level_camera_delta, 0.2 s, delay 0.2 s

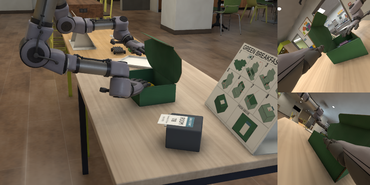R -27 531 1312, 9 88 47, 34 -47 81, 30, tips 56 104 75, 30 144 96, 5 154 102, -20 145 98, -45 124 82. L 14 467 1662, 26 92 -28, -67 39 64, 30, tips 55 -104 74, 30 -143 98, 5 -154 102, -20 -145 97, -44 -122 85. Base. Camera 1345, 0 35 94, 100 -1 0

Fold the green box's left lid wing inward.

R494511500502499506499t500500500i500499501m500499501r500499500l501498503 L465488473495500526499t500500500i500500499m500501500r500500500l500500500 B500500500
